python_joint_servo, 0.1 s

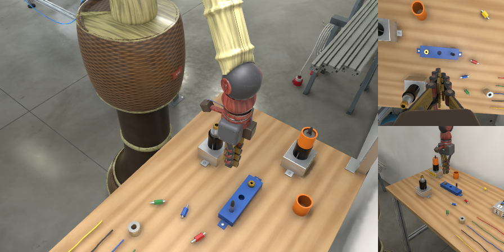R joints 29 29 32 82 0 36 -30, 567 -302 179, 1 -1 -100, 0 -100 1, 0. Torso joints 410. Base. Camera 738 -794 883, -35 57 -74, 85 52 0
arm.servo_j([0.514, 0.515, 0.556, 1.433, 0.002, 0.621, -0.516])
arm.gripper.move(0.000)
torso.move(0.410)
base.move(0.000, 0.000, 0.000)

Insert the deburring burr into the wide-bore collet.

arm.servo_j([0.518, 0.539, 0.548, 1.409, 0.003, 0.631, -0.521])
arm.gripper.move(0.026)
